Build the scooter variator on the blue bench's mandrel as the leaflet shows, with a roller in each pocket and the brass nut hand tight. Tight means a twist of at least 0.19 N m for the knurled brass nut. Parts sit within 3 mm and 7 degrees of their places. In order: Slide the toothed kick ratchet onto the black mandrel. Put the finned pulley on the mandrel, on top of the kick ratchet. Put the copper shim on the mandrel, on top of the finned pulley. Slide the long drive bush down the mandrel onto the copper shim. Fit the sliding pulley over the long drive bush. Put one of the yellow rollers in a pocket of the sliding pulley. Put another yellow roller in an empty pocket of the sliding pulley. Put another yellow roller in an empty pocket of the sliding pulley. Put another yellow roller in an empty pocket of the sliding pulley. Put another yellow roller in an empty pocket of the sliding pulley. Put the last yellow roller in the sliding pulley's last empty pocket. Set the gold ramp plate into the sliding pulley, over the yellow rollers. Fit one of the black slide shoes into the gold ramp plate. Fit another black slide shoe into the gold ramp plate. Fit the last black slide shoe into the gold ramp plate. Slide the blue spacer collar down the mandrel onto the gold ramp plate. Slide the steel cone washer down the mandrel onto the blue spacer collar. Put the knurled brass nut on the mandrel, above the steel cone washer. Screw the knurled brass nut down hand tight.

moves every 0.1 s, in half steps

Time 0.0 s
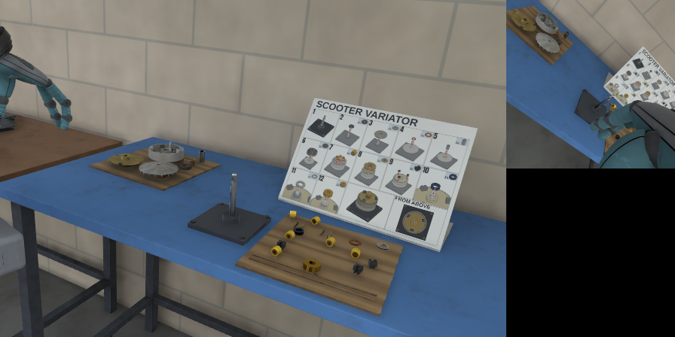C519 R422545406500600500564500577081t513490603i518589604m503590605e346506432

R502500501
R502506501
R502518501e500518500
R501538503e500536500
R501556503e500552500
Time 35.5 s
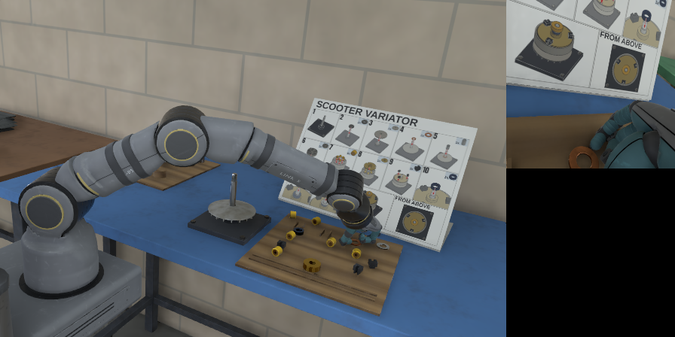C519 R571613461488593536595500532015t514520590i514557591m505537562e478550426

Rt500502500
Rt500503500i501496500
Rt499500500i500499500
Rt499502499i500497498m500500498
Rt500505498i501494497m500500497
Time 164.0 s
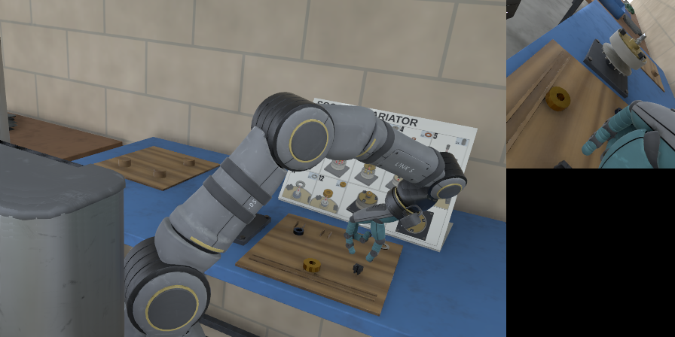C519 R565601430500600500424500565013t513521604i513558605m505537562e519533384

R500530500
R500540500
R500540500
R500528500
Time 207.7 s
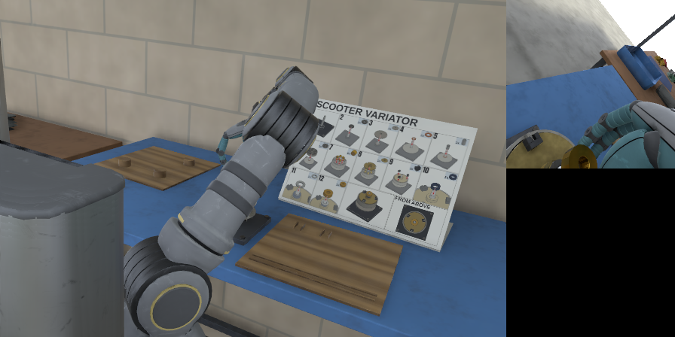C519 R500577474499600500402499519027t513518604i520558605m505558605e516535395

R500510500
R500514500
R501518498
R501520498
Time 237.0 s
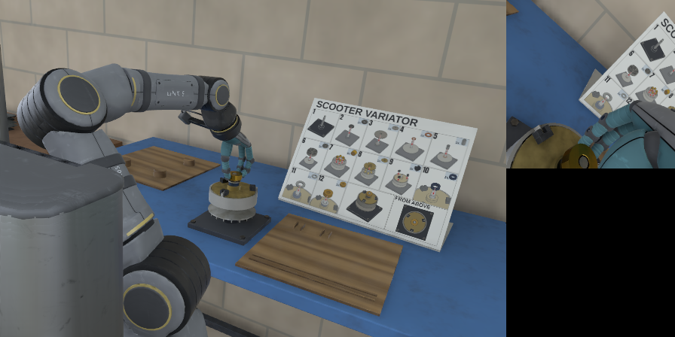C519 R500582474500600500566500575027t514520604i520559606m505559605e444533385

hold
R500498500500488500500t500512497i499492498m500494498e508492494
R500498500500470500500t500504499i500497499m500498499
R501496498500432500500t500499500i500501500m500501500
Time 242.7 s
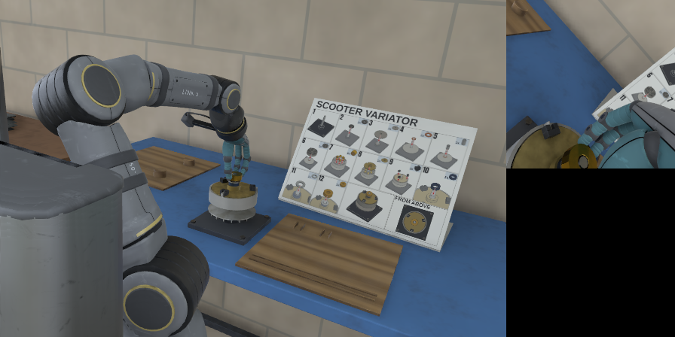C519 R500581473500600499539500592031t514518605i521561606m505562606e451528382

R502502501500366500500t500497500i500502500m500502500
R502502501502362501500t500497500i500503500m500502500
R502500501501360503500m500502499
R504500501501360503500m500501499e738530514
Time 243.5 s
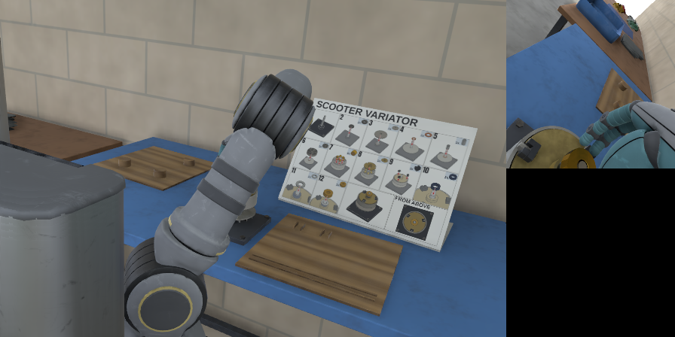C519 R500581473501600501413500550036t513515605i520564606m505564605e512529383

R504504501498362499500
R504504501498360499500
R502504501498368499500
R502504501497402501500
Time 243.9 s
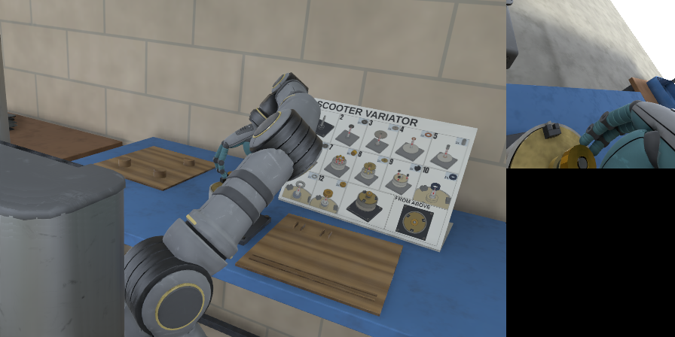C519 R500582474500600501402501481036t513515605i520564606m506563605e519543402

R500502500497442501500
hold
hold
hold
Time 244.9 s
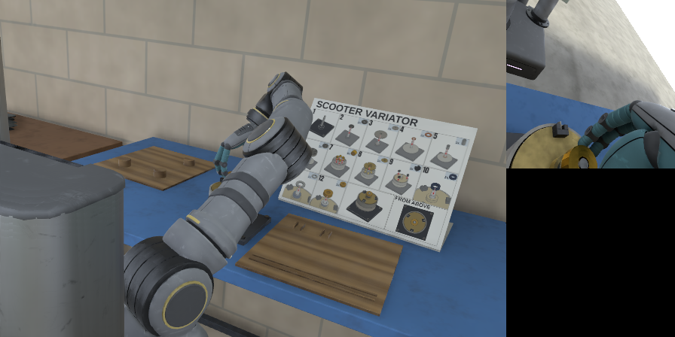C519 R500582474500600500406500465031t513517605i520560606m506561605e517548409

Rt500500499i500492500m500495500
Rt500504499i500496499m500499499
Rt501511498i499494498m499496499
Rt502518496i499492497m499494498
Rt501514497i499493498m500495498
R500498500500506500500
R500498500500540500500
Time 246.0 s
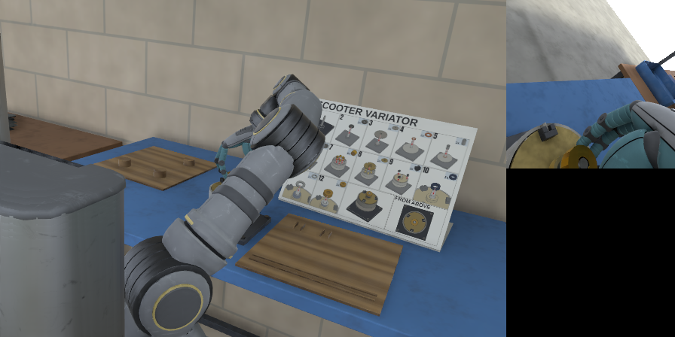C519 R500582474501600500401501512027t512518604i521558606m506559605e519539396

R501498498502646501500t502518496i498490497m499493498e423404377
R500496500502648501500
R500496500501648503500
R500500500499648502500
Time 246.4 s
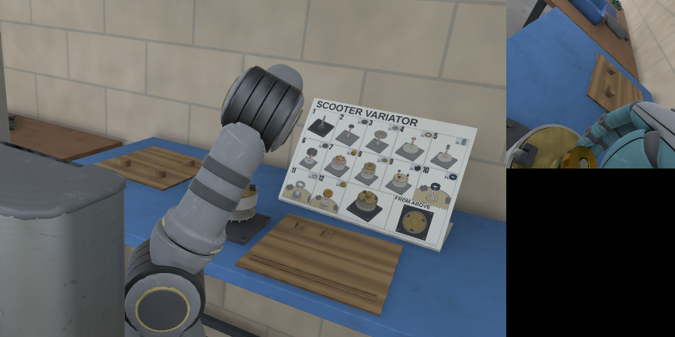C519 R500582474500600500436500577027t511519605i520557605m505559605e505525379

R503500499500646500500e258464481
R503500499500646500500
R504498499501646498500t505517496m500492497e257536522
R503498499503646499500
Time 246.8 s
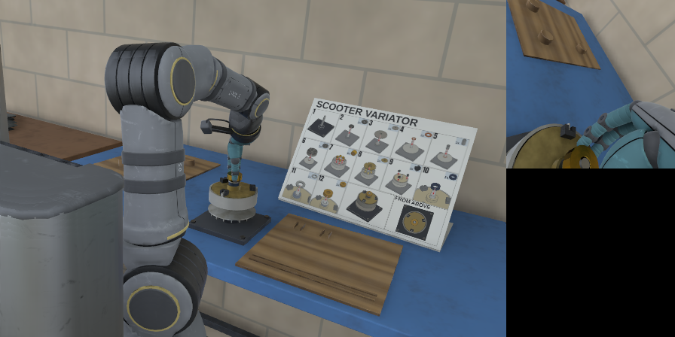C519 R500582474500600499506501600026t511520605i521558605m505560605e470521377

R503498499503640499500
R500500500503606499500
R501500498501564498500
hold
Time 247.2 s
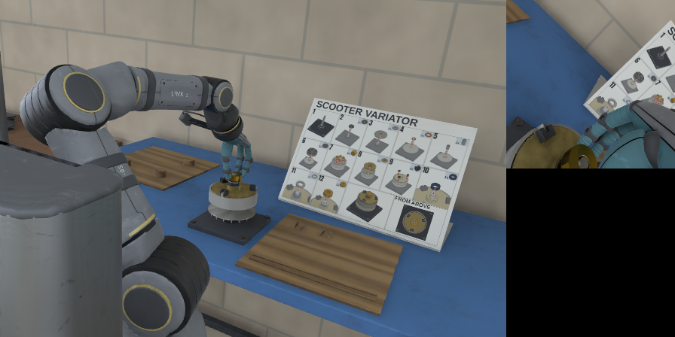C519 R500582474500600500562500578026t513520605i521558606m505559605e445533385

hold
Rt501515495i498488497
hold
R501498498500498500500t500512497i498491498m500494498
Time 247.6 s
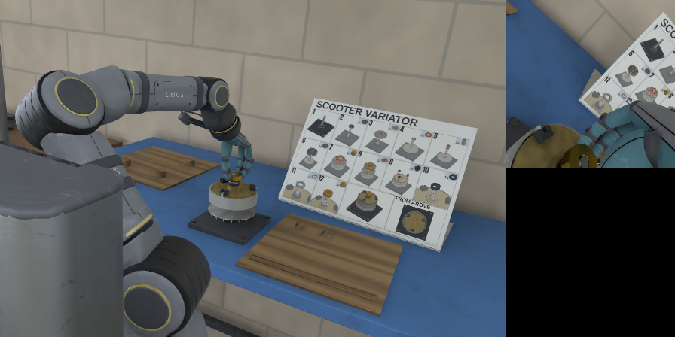C519 R500582474500600500566500575026t514520604i521558606m505559605e443534385

R501498498500488500500t500504500i499497500m500498500
R501498498499470502500t500500501i500501500m500501500
R501498498497432501500t500499500i500501500m500501500e584438463
R501498498497394501500t500498500i500502500m500502500
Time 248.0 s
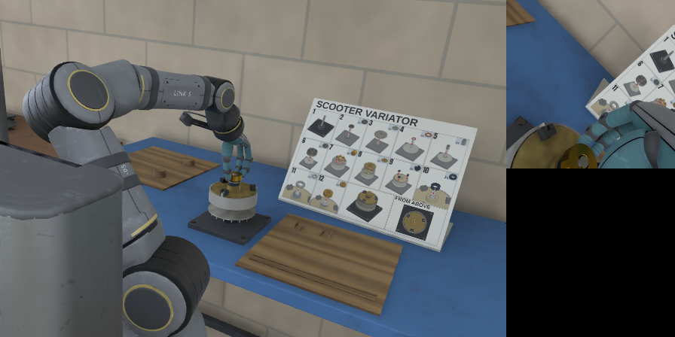C519 R500582473500600500551500586030t514519605i521561606m505561605e447531383

R500498500500366500500t500497500i500502500m500502500
R502500501500352500500t500496500i500503500m500503500
R502502501502346501500i500503499m500503499
R504502501502344501500i500501499e754514508
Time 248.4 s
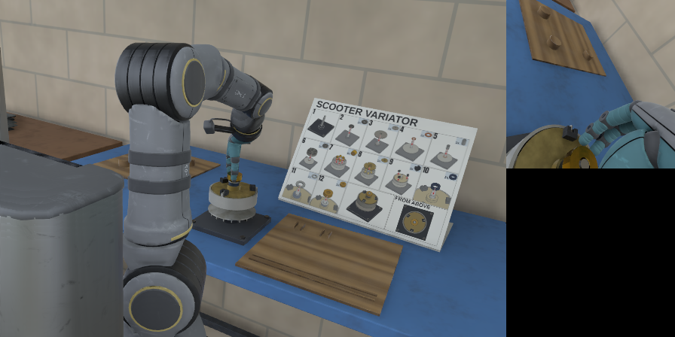C519 R499581473501600499479501598037t514515605i521564605m505565605e477520376

R504502501501344503500m500499500
R506502502501344503500t499500499
R508502503502346501500i499499500
R508506503500346500500t499501500m501499500
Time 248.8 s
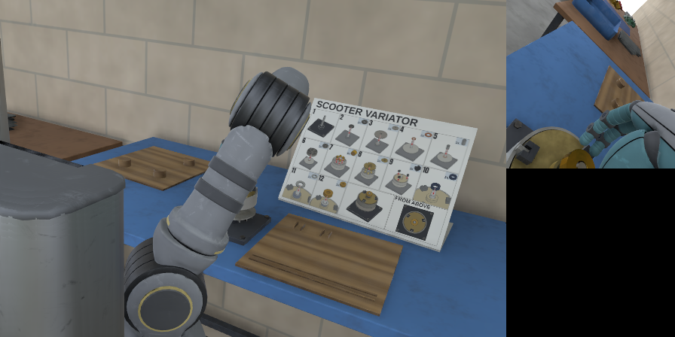C519 R499581474500600500420500560036t513515604i521564605m505564605e511528383

R506506500500346500500
R504506499498350499500
R503506499497376501500
R500504500497410501500
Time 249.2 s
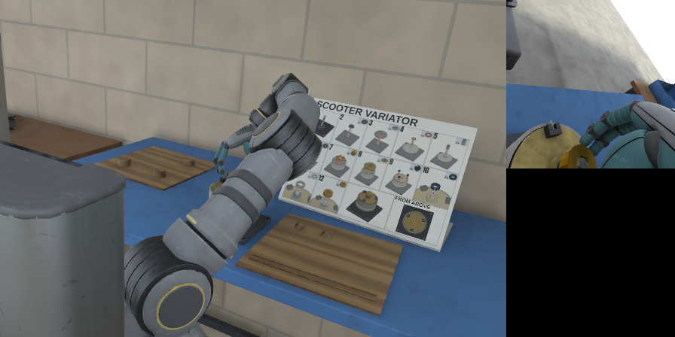C519 R500582474500600501402500480035t513515605i520563605m506563605e519543403

R500502500498448499500
R501500498498474499500
hold
hold
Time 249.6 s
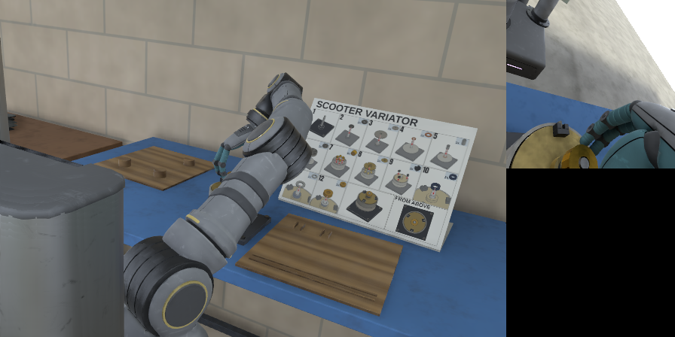C519 R500582474500600500407500464035t513516605i520563605m506563605e517548409

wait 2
Rt500505500i500496500m500495500
hold
Rt500505500i500496500m500495500
Rt500499500i500496501m500499500
Rt500504499i500499500m500498499
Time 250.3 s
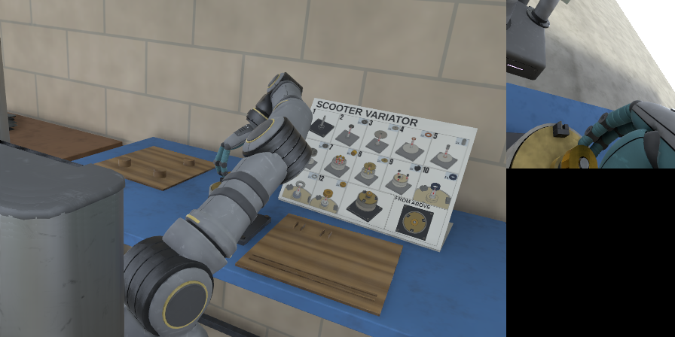C519 R500582474500600500407500464030t513517605i520559605m506560606e517548409

Rt501511497i500497499m499495498
Rt501518496i499495498m499493498
Rt501518495i499493498m500492497
R500498500500522500500
R500498500500562500500
R500496500502602501500
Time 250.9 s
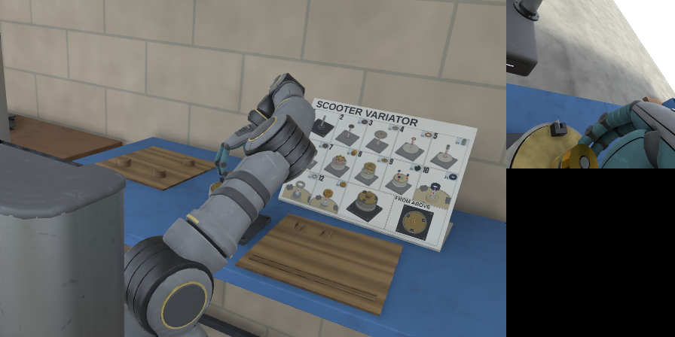C519 R500582474500600500402500478027t513519604i520559605m506559605e518546407

R501496498502630501500m499492498
R501496498502642501500
R500498500500646500500
R500498500499646502500
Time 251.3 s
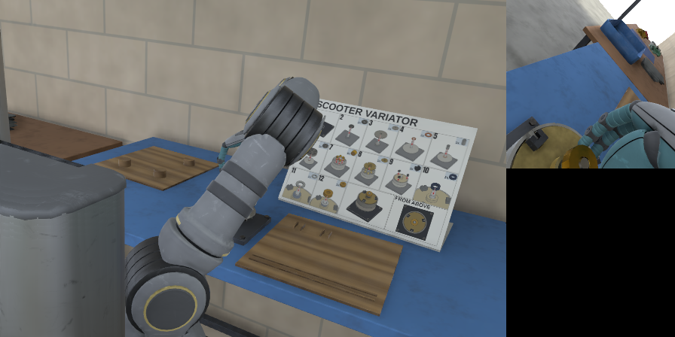C519 R500582474500600500412500548027t512519604i520558605m505559605e516533389

R500498500499646502500
R500498500502646501500
R502498501500646500500
R502500501501646498500t504517496e251484493
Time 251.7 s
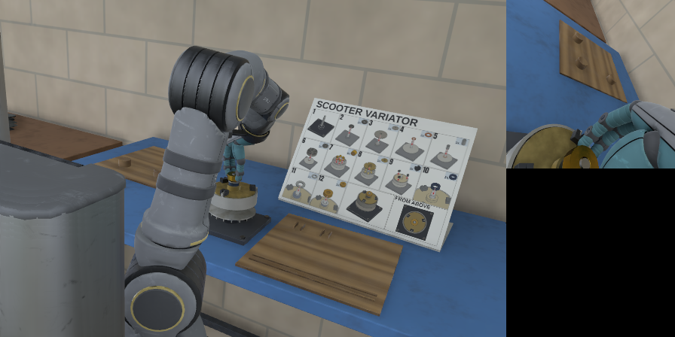C519 R500582474500600500469500595027t511520604i520558605m505559606e492521377

R502498501501646498500
R503498499501646498500
R502498501501646498500e274596558
R502498501501624498500
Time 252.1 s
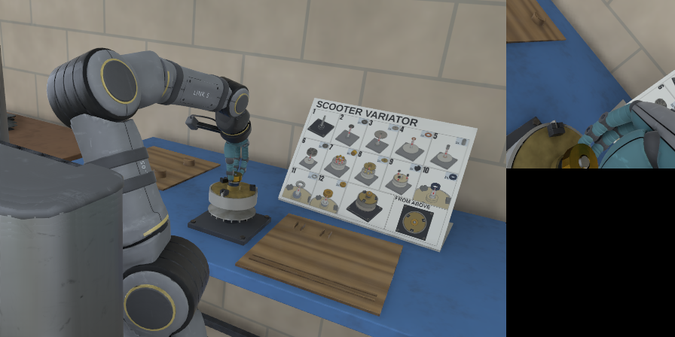C519 R500582474499600500534501594027t513520604i520560605m505560606e456525380

R502500501501584498500
hold
Rt500515496i499491498m500491497
hold
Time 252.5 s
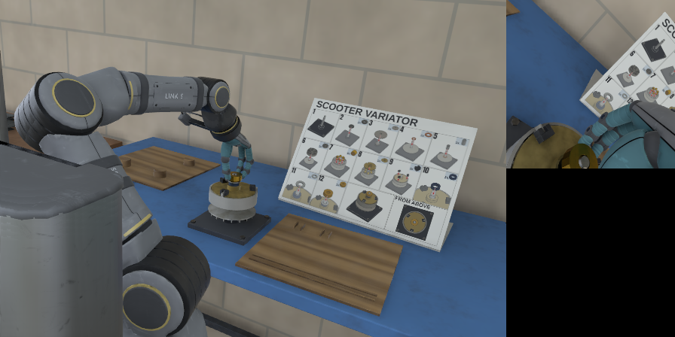C519 R500582474500600500565500576027t514520604i520559605m505559605e442535386

hold
hold
R503498499500488500500t500508498i499496499m500495498
R503498499500472500500t501500500i499500500m500499500
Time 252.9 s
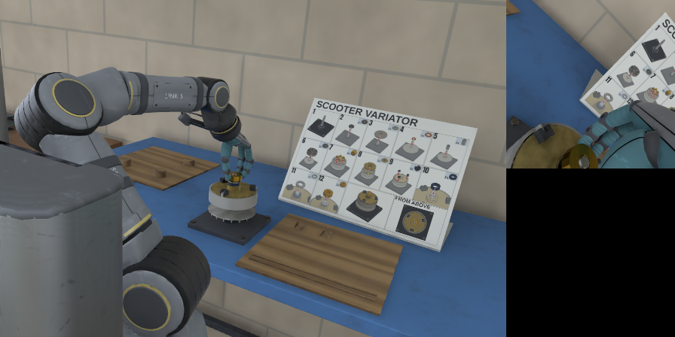C519 R500582474500600500564500577027t514520604i520559605m505559605e442535386

R501496498499438502500t500499500i500501500m500501500
R501498498499404502500t500499500i500502500m500502500e628418450
R500498500499378502500t499498500i500502500m500502500
R502502501500366500500t499497500i500502500m500502500
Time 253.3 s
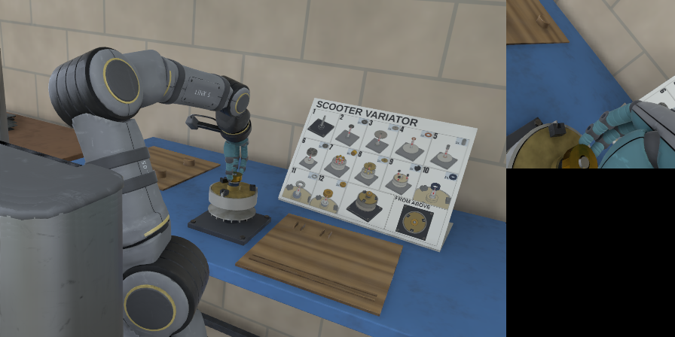C519 R500582473500600499523501597032t514518604i520562605m505562606e457525380

R502502501502362501500i500502500
R502500501502360501500i500501500
R504498501502360501500i500499500
R506500502502360501500i500499500
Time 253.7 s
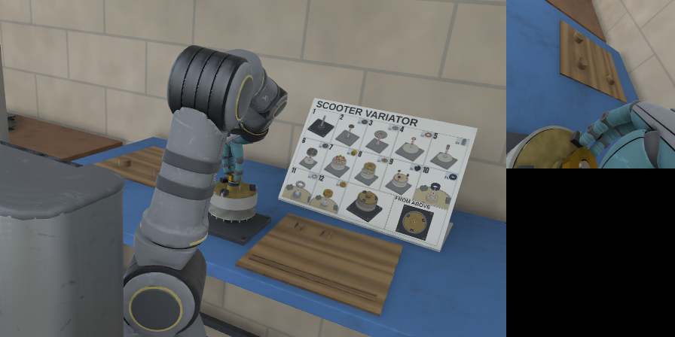C519 R499581473501600500452501588035t513516604i520563605m505563606e492520377

R506504502501360503500
R506506502499360502500
R504506501499362502500t499500500
R504506501500362500500
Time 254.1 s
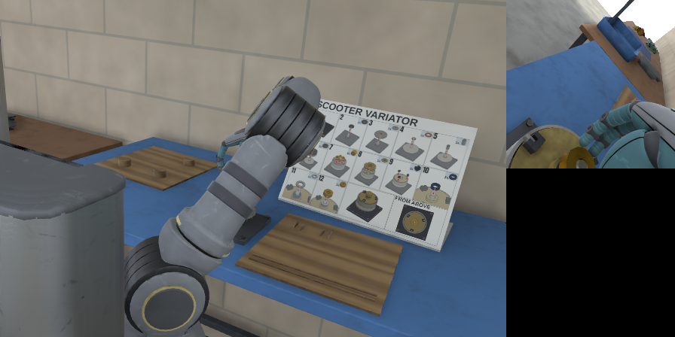C519 R500581474500600501406500533035t513515605i520563605m505563606e516533388

R504504499498362499500
R503504499498368499500
R501502498498402499500m501500499
R500502500498440499500
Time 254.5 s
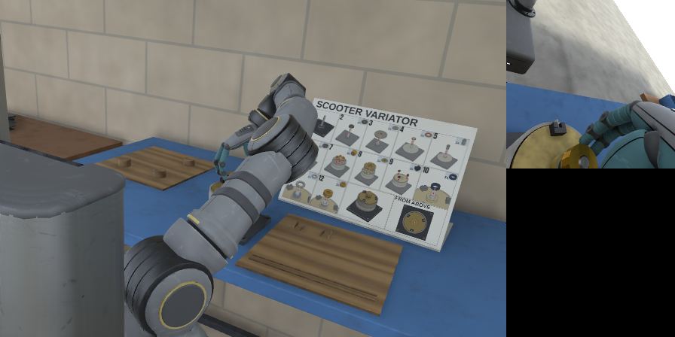C519 R500582474500600500404500471035t513515604i520563605m505563605e519546406

Ri500501500
R501498498
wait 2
Rt500503500i500497500m500498500
Rt500505500i500495500m500496500
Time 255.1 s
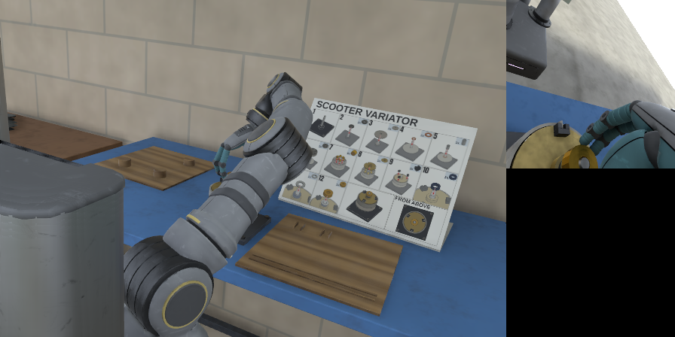C519 R500582474500600500407500464035t513516604i520563605m506563605e517548409

Rt500505500m500496500
R500498500t500499500i500495500m500496500
Rt500501500i499500500m499500500
Rt501510498i499496499m500497499
Rt502520495i499493498m500493498
Rt502525492i499489497m500490496
R500498500499508502500t502523493
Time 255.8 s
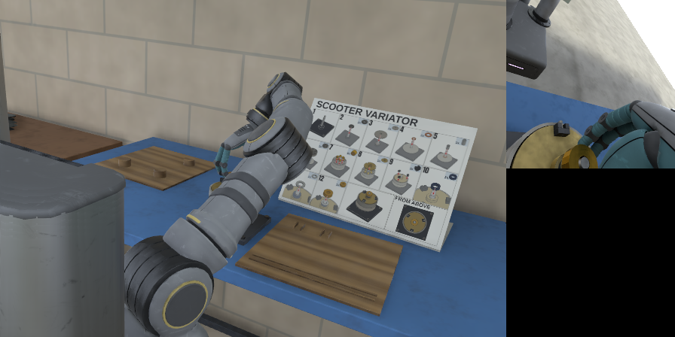C519 R500582474500600500407500464027t513519604i520559605m506559605e517548409

R500498500500544500500t502523493i498488497m499489496
R500498500500588500500
R499496497500624500500e517422379
R501496498502644501500m500490497
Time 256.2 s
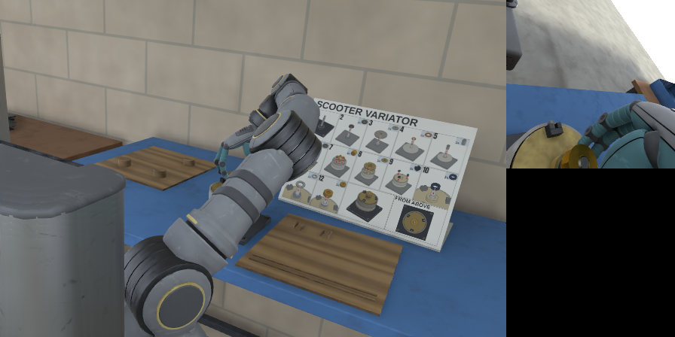C519 R500582474501600500400501496026t513520604i520558605m505558604e519542401

R500498500501652503500
R500496500501654503500
R500496500501656503500
R500496500502650501500
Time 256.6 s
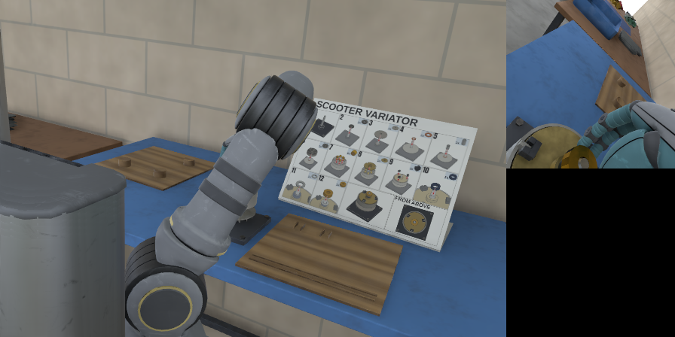C519 R500582474500600500426500568026t512519604i520558605m505559605e510527381

R502500501500630500500
R502500501500606500500
R504500501500584500500
R504500501500574500500
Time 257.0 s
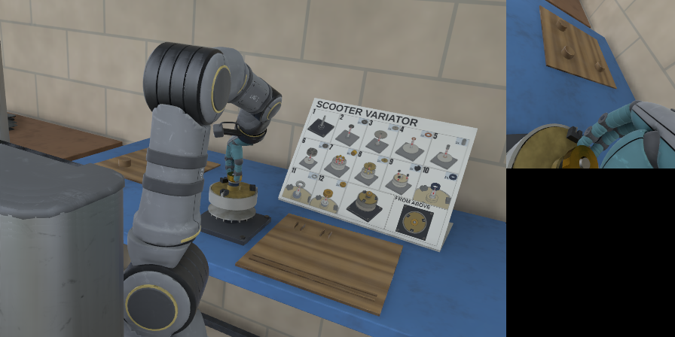C519 R500582474500600500480500598026t511520604i520558605m505559605e482520377

R503498499501568498500e362520515
R503498499501568498500
R503498499501568498500
R503498499500568500500t506523493i498489497
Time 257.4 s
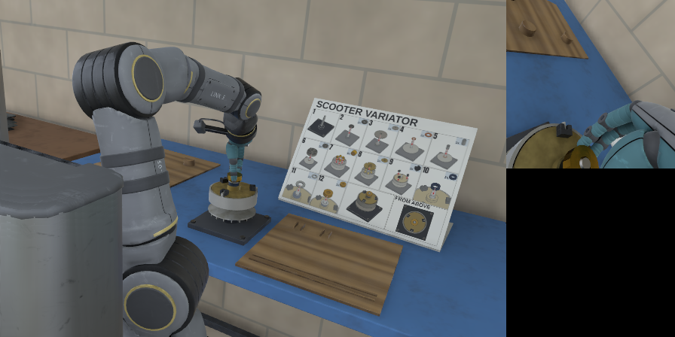C519 R500582474500600500515500599026t509520604i521558605m506560605e463523379

R504498499500568500500
R504498499500566500500t509523493m499488496
R503500499500494500500
hold
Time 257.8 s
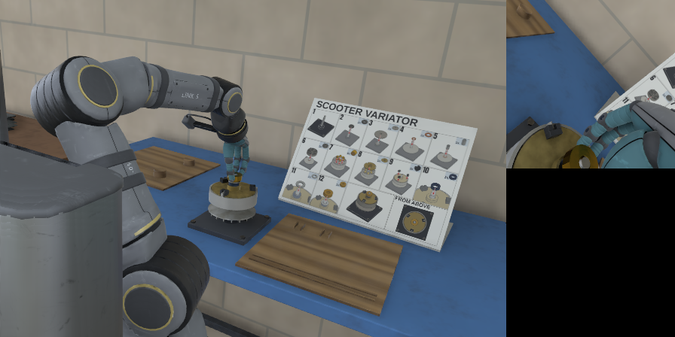C519 R500582474500600500544500590026t507521604i521558605m506560605e450529383

Rt512523493
hold
hold
R500500500500506500500
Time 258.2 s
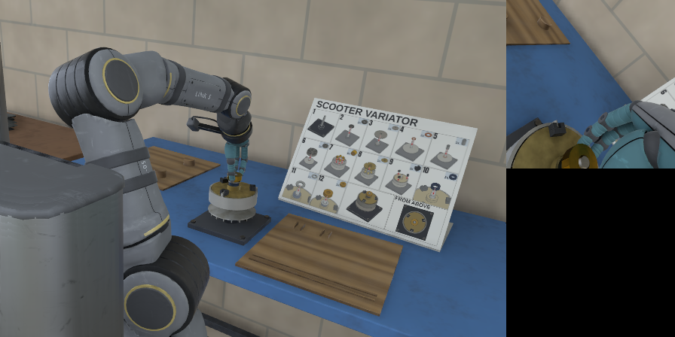C519 R500582474500600500529500596026t511520604i520559605m505559605e457525380

R500500500500514500500i498487496
R500500500500524500500e460522514
R500500500500530500500
R500500500500536500500
